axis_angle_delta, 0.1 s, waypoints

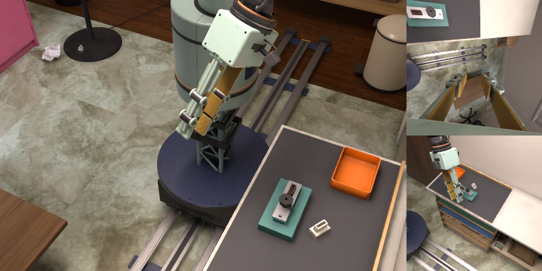R 216 -570 290, -28 -44 -85, -19 -84 50, 48. Base. Camera 546 -1182 976, -31 62 -72, 90 44 -1

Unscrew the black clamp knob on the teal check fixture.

position: 2.7 0.6 -0.8; rotation: -0.12 -0.49 -0.86 24.3
base: 0.0 -0.1 0.0
